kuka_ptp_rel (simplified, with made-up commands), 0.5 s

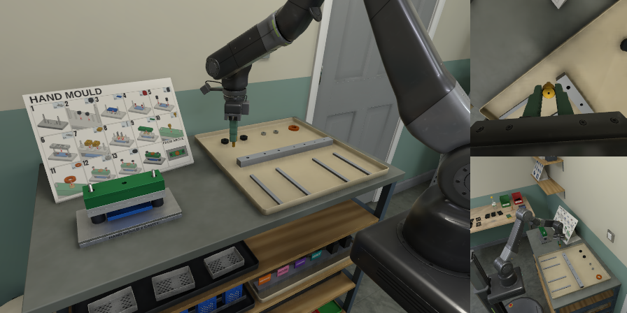R joints -27 49 72 0 59 -31, 603 198 129, 0 0 -100, 85 -53 0, 21. Torso joints 539. Base. Camera -113 575 499, 77 -42 -48, -46 -89 3

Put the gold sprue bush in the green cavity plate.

PTP_REL {A1 -10.44, A2 0.77, A3 -5.75, A4 0.01, A5 5.24, A6 14.35}
GRIP(0.2)
